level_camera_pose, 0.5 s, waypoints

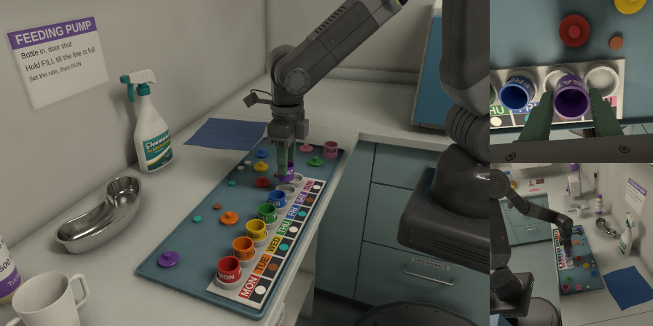R 75 412 717, 0 100 1, 43 -1 90, 37. Camera 1371, -2 49 87, 100 5 0
R519603429500600501543499590037

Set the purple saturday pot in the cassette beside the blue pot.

R518606425500600500543500590035
